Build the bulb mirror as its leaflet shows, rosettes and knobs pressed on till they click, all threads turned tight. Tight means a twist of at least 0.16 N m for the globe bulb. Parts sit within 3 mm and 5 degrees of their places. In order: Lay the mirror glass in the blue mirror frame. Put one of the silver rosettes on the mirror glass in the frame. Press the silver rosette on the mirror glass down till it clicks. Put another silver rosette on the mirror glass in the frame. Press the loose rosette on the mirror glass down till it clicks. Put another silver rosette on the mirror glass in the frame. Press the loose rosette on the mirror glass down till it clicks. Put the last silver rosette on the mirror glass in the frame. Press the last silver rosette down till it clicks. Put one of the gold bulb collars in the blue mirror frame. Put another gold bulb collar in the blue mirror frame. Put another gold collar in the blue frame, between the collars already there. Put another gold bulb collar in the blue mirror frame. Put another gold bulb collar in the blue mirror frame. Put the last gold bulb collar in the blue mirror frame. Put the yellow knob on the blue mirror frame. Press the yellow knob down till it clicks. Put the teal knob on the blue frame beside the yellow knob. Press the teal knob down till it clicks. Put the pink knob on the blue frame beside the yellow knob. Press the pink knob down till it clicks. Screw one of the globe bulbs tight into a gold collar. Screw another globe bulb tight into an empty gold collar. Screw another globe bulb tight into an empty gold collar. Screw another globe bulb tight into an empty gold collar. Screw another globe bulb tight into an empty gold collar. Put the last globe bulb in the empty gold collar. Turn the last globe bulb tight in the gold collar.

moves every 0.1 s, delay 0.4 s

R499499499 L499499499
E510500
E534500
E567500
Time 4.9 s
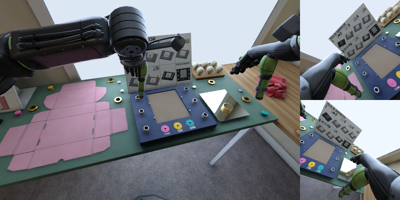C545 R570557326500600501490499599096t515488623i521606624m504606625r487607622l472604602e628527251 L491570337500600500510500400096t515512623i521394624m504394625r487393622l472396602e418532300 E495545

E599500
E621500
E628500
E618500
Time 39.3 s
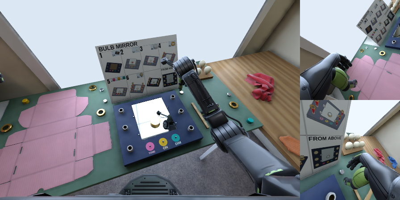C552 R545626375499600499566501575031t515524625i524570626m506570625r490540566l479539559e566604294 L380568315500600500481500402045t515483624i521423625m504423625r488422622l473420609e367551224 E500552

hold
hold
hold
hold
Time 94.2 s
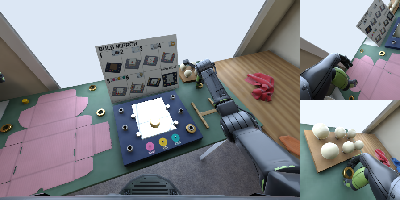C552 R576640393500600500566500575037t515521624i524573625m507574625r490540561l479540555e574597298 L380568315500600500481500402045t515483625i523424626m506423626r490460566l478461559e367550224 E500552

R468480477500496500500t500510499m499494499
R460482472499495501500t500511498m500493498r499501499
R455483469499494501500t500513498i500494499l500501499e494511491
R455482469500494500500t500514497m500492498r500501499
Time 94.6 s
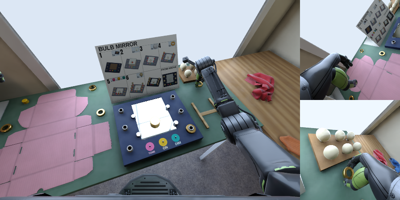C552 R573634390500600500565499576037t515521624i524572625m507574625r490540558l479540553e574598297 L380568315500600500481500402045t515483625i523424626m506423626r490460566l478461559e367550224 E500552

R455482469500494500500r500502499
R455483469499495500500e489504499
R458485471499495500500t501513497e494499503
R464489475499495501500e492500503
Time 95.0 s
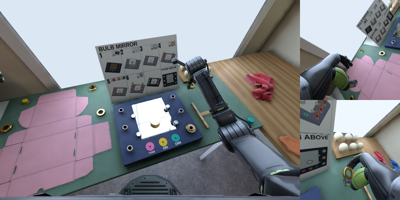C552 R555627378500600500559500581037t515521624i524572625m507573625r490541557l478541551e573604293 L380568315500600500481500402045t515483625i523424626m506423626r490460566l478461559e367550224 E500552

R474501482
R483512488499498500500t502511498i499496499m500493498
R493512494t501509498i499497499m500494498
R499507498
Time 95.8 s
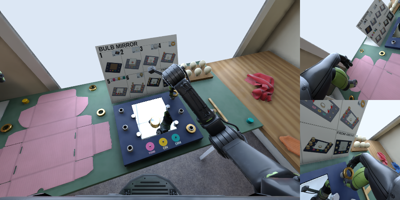C552 R530624362500600500550500587037t515521624i524572625m506573625r490543556l478542551e567608290 L380568315500600500481500402045t515483625i523424626m506423626r490460566l478461559e367550224 E500552

hold
R499502500
R498506500
R499509499
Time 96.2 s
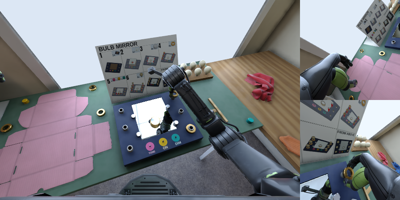C552 R530624361500600499550500587037t515521624i523572625m506574625r490543556l478542551e567609290 L380568315500600500480500402045t515483625i523424626m506423626r490460566l478461559e367550224 E500552

R501510499
R502510499
R501509500
R501507499
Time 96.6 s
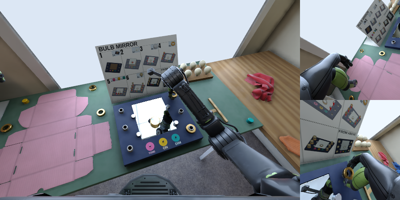C552 R530626362500600499550500587037t515521624i523572625m506574625r490543556l478542551e566609290 L380568315500600500481500402045t515483625i523424626m506423626r490460566l478461559e367550224 E500552

R501505499
hold
hold
hold
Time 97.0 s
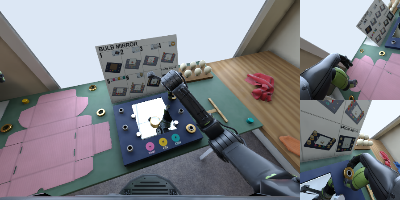C552 R530631362500600499550500587037t515521624i523572625m506574625r490543556l478542551e566611288 L380568315500600500481500402045t515483625i523424626m506423626r490460566l478461559e367550224 E500552

hold
R500499499t500507499i500498500m500495499
R500500499t500502500i500499500m500498500
Rt500499500i500501500m500501500
Rt500497500i500503500m500503500
R501497499t500495500i500505500m500506500
R501493499t500493500i500507500m500508500r500498504l500500503
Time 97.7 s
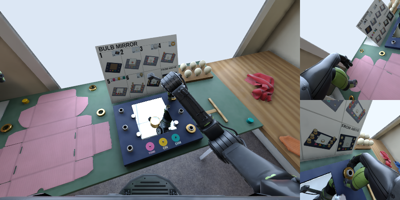C552 R530632362500600499550500587038t515521624i524573625m506574625r490543556l478542551e566611287 L380568315500600500481500402045t515483625i523424626m506423626r490460566l478461559e367550224 E500552

R501488499t500495500i500506500m500506500r500499503l500499503
R500485497501499501500i500503500m500502500r500498507l501498506
R498482487501498500500r500500504l500499504
R496480476500497500500m500499500r500500504l500500503
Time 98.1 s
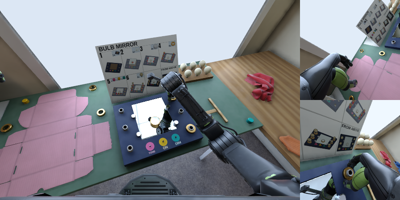C552 R530632362500600499550500587046t514516624i524576625m506578625r490543556l478542551e566611287 L380568315500600500481500402045t515483625i523424626m506423626r490460566l478461559e367550224 E500552

R493482464500496500500r500500502l500500502
R489485459500495500500r500500502e490515483
R490489465500495500500e453529465
R495493473499497500500r500500502l501500501e447527462
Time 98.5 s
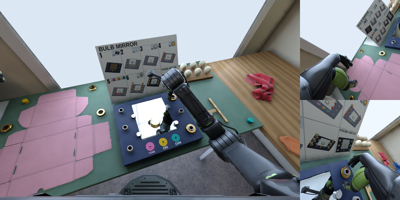C552 R528624356500600500548500588053t514513624i524580625m506581625r490541563l478540557e567611287 L380568315500600500480500402045t515483625i523424626m506423626r490460566l478461559e367550224 E500552

R499497480r500499501e468514476
R500498489500499500500r500499501e486505489
R500499495500499500500l500499501e493502495
hold
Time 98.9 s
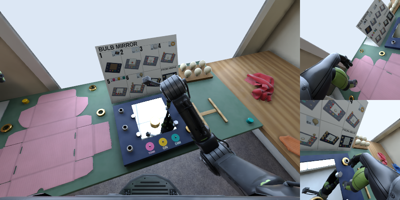C552 R525619343499600501542500591053t514512624i524580625m506581625r490541565l478540558e559618279 L380568315500600500481500402045t515483625i523424626m506423626r490460566l478461559e367550224 E500552

hold
hold
hold
B501505505
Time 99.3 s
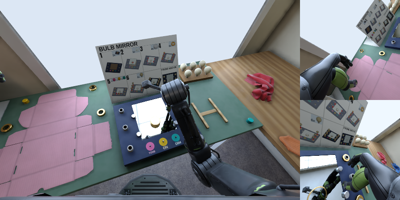C552 R525619339500600500541500591053t514512624i524580625m506581625r490540566l479539560e550622272 L381568315500600500480500402045t515483625i523424626m506423626r490460566l478461559e367550224 E500552

B504517515
B506529526
B507535531
B506532527
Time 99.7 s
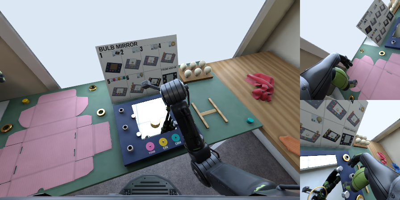C552 R524619339500600500541500591053t514512624i524580625m506581625r490540566l479539560e550622272 L381568315500600500481500402045t515483625i523424626m506423626r490460566l478461559e367550225 E500552

B504521517
hold
B500500501
B500499501
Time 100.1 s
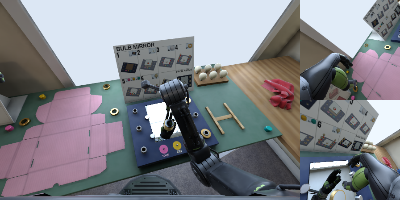C552 R524619339500600500541500591053t514512624i524580625m506581625r490540566l479539560e552622271 L380568315500600500481500402045t515483625i523424626m506423626r490460566l478461559e369550225 E500552

R500500500 B500501502
B500504503
B501506504
B502507505
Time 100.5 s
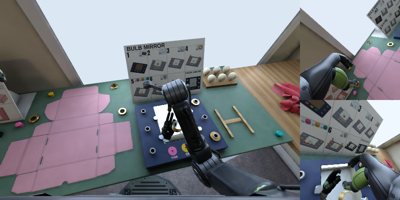C552 R526619339500600500541500591053t514512624i524580625m506581625r490540566l479539560e550622272 L382567315500600500480500402045t515483625i523424626m506423626r490460566l478461559e367550225 E500552

B502507506
B501507507
B501507507
B502508508
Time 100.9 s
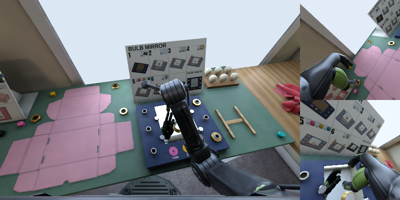C552 R524619339500600500541500591053t514512624i524580625m506581625r490540566l479539560e551622272 L380568315500600500481500402045t515483625i523424626m506423626r490460566l478461559e368550225 E500552

B502509508
B502510509
B502510509
B502511509
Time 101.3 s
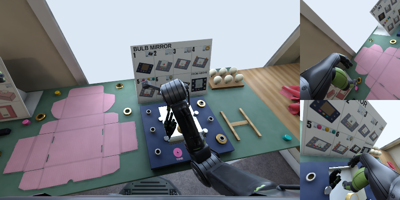C552 R525619339500600500541500591053t514512624i524580625m506581625r490540566l479539560e550622272 L380568315500600500480500402045t515483625i523424626m506423626r490460566l478461559e367550225 E500552

B502511509
B503510509
B503510509
B502510509
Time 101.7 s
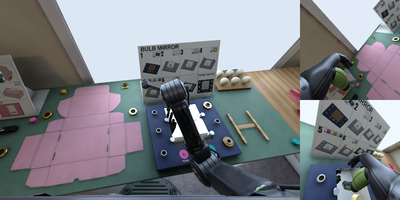C552 R525619339500600500541500591053t514512624i524580625m506581625r490540566l479539560e551622272 L380568315500600500481500402045t515483625i523424626m506423626r490460566l478461559e368550225 E500552

B502510509
B502510509
B502510508
B502509508
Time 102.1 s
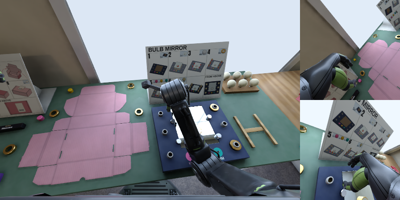C552 R525619339500600500541500591053t514512624i524580625m506581625r490540566l479539560e551622272 L381568315500600500481500402045t515483625i523424626m506423626r490460566l478461559e368550225 E500552

B502508507
B501507507
B501506506
B501506505
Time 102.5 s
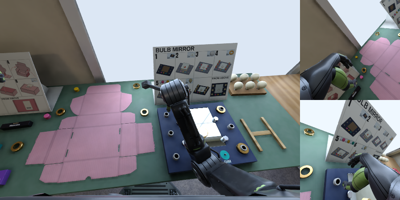C552 R525619339500600500541500591053t514512624i524580625m506581625r490540566l479539560e551622272 L381568315500600500480500402045t515483625i523424626m506423626r490460566l478461559e368550225 E500552

B501505504
B501504504
B501503503
hold
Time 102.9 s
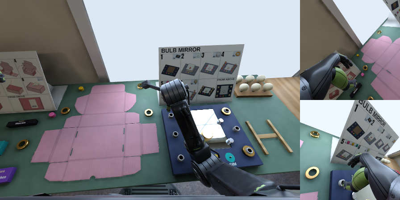C552 R525619339500600500541500591053t514512624i524580625m506581625r490540566l479539560e551622272 L381568315500600500481500402045t515483625i523424626m506423626r490460566l478461559e368550225 E500552

hold
B500501501
hold
hold
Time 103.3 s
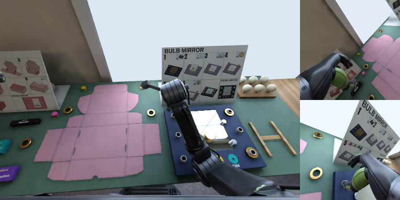C552 R525619339500600500541500591053t514512624i524580625m506581625r490540566l479539560e550622272 L381568315500600500481500402045t515483625i523424626m506423626r490460566l478461559e368550224 E500552

B500502501
B501503502
B501503503
B501503503
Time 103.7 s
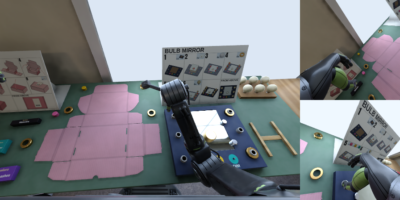C552 R525619339500600500541500591053t514512624i524580625m506581625r490540566l479539560e550622272 L381568315500600500480500402045t515483625i523424626m506423626r490460566l478461559e368550224 E500552

B501504504
B501504504
B501505504
B501505504
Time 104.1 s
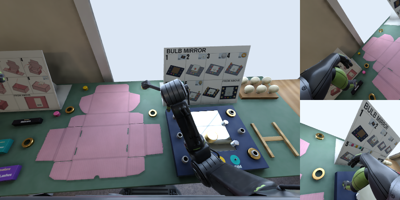C552 R525619339500600500541500591053t514512624i524580625m506581625r490540566l479539560e550622272 L380568315500600500481500402045t515483625i523424626m506423626r490460566l478461559e368550225 E500552

B501505504
B501505505
B501505505
B501505505
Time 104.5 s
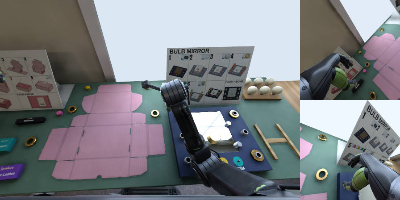C552 R524619339500600500541500591053t514512624i524580625m506581625r490540566l479539560e550622272 L380568315500600500481500402045t515483625i523424626m506423626r490460566l478461559e368550225 E500552

B501505504
B501505504
B501505504
B501504504
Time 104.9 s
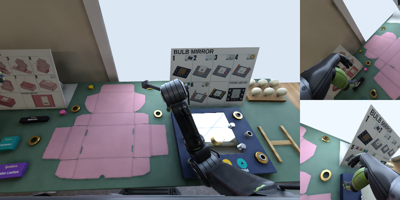C552 R525619339500600500541500591053t514512624i524580625m506581625r490540566l479539560e551622272 L381568315500600500481500402045t515483625i523424626m506423626r490460566l478461559e368550225 E500552

B501504504
B501504504
R498501503 B498494494
R499501503 B496488488
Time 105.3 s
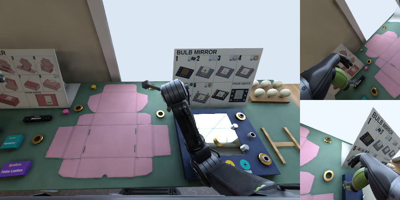C552 R525619339500600501541499591053t514512624i524580625m506581625r490540566l479539560e550622273 L380568315500600500480500402045t515483625i523424626m506423626r490460566l478461559e367550225 E500552

B495487488
hold
hold
hold
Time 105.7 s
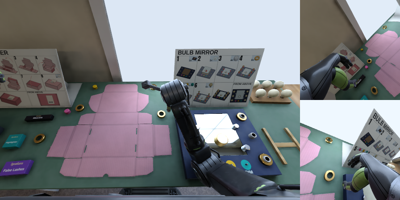C552 R524619340500600501541499591053t514512624i524580625m506581625r490540566l479539560e550622273 L380568316500600500481500402045t515483625i523424626m506423626r490460566l478461559e367550226 E500552

hold
hold
hold
hold
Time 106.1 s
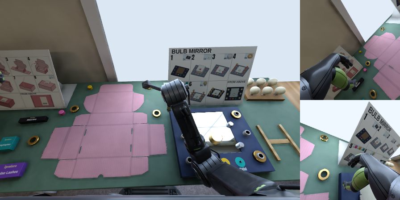C552 R524619339500600500541500591053t514512624i524580625m506581625r490540566l479539560e549622272 L380568315500600500481500402045t515483625i523424626m506423626r490460566l478461559e366550225 E500552

hold
hold
hold
hold
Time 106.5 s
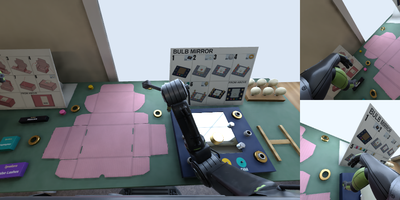C552 R525619339500600500541500591053t514512624i524580625m506581625r490540566l479539560e550622272 L381568315500600500481500402045t515483625i523424626m506423626r490460566l478461559e367550224 E500552

hold
hold
hold
R501497499 L501497499
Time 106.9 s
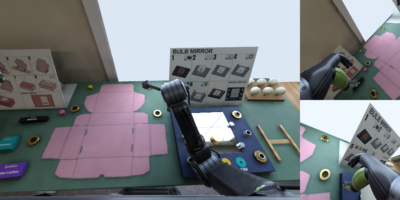C552 R525619339500600500541500591053t514512624i524580625m506581625r490540566l479539560e551622272 L381568315500600500481500402045t515483625i523424626m506423626r490460566l478461559e368550224 E500552

R501491499e500492500 L501491499e500492500
R501484500e500484500 L502483500e500484500
R501481500e500480499 L502480500e500480499
R501486500e499485499 L501485499e500484499
R501493499e499492499 L501492499e500492499
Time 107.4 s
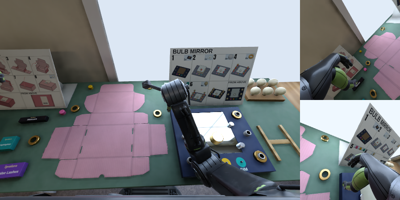C552 R525619339500600500541500591053t514512624i524580625m506581625r490540566l479539560e550622272 L381568315500600500481500402045t515483625i523424626m506423626r490460566l478461559e367550224 E500552

R501498499 L501497499
hold
hold
hold
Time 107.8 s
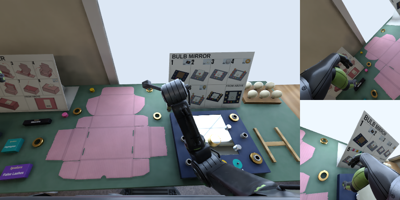C552 R525619339500600500541500591053t514512624i524580625m506581625r490540566l479539560e550622272 L381568315500600500480500402045t515483625i523424626m506423626r490460566l478461559e367550224 E500552

hold
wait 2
L501499499
hold
hold
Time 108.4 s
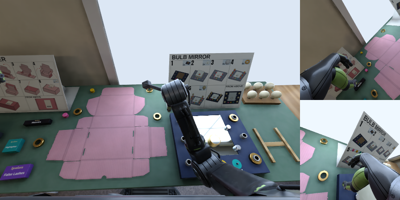C552 R525619339500600500541500591053t514512624i524580625m506581625r490540566l479539560e550622272 L381568315500600500481500402045t515483625i523424626m506423626r490460566l478461559e367550224 E500552

R498493501e493498504
R494489504500498500500e485496506
R485495511500496500500e491493511
R475504519500494500500e502489519
R466511528500492500500e509484527
R460514535500490501500e510478534
R463516542500489501500e508473536
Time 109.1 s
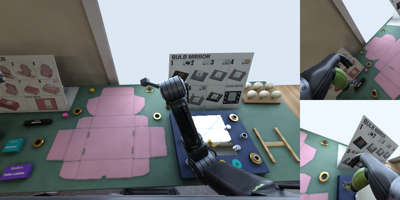C552 R523617340500600500539500592053t514512624i524580625m506581625r490540566l479539560e547621273 L381568315500600500481500402045t515483625i523424626m506423626r490460566l478461559e367550224 E500552

R470517547500488501500e504472533
R481517552501488501500e500471529
R491517555501488501500e499470527
R498515554501489501500e498467526
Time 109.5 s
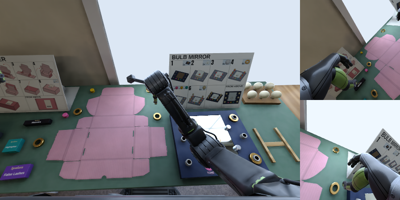C552 R507622354500600500527500596053t514512624i524580625m506581625r490540566l479539560e550614284 L381568315500600500481500402045t515483625i523424626m506423626r490460566l478461559e367550224 E500552

R501515549501491501500e497465524
R502519535501493501500e496472517
R503522521501496501500e495483510
R502517509e497492504
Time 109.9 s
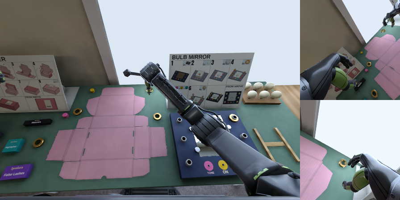C552 R499630377501600499509501600053t514512624i524580625m506581625r490540566l479539560e550601298 L381568315500600500481500402045t515483625i523424626m506423626r490460566l478461559e368550224 E500552

R501509503e498496501
R501503500e499498500
hold
hold
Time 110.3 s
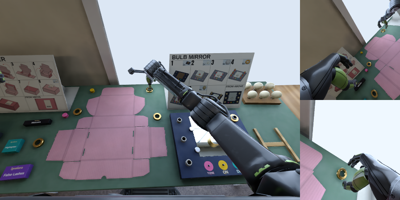C552 R499638390501600499501501600053t514512624i524580625m506581625r490540566l479539560e548589305 L381568315500600500481500402045t515483625i523424626m506423626r490460566l478461559e368550224 E500552

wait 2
R499504498
R497510498e494499499
R497515498e494497500
R500515499t501506500i500494500m500494500e496497501
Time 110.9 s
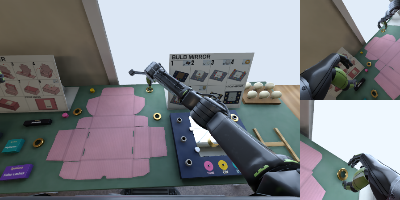C552 R499640390500600500501500600053t514512624i524580625m506581625r490540566l479539560e548588306 L381568315500600500481500402045t515483625i523424626m506423626r490460566l478461559e368550224 E500552

R501512499t501503500i500499500m500499499e497497501
R501506499t501507500i500497500m500497499r500500499l500501499e498497501
Rt500504500i500495500m500495500r500500501l501500500e498498500
Ri500496500m500496500r500500501
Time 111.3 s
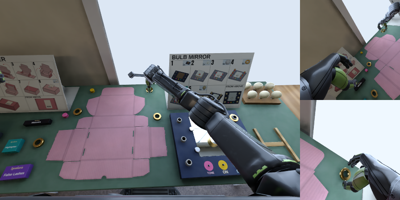C552 R498645390500600500501500600053t514512624i524580625m506581625r490540566l479539560e546588306 L381568315500600500481500402045t515483625i523424626m506423626r490460566l478461559e368550224 E500552

Rt500503500i500495500m500496500r500500501
Rt500499500i500495500m500496500
Rt500503500i500498500m500498500r500500499l500500499
Rt500509498i500496499m500497499r500500497l500500498
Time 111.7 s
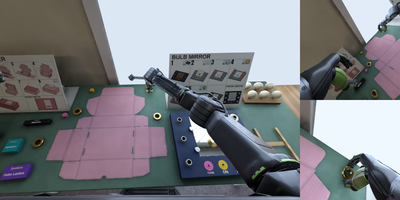C552 R498648391500600500501500600043t515518624i524577625m506577625r490540566l479539559e546587306 L381568315500600500481500402045t515483625i523424626m506423626r490460566l478461559e368550224 E500552

Rt501515497i499495499m500496498l500500497
Rm500495499r500500497
R501501498t501513498i499492499m500493498r500500497l501500497
Rr500500497
Rr500500497l501501498 L501500499t500504500i500496500m500496500
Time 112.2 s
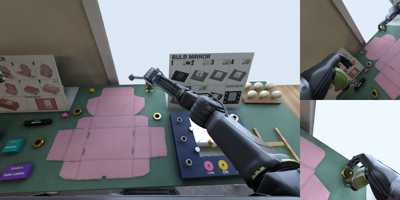C552 R498648391500600500501500600039t515519624i524574625m506573625r490540565l479539559e546587306 L381568315500600500481500402045t515483625i523424626m506423626r490460566l478461559e368550224 E500552

Rr500500497l500500498 L500506498
R501500498 L498515495500501500500
R501493498r500501497l500500498 L495529492500503500500
R501483498e508490505 L492542490500504501500
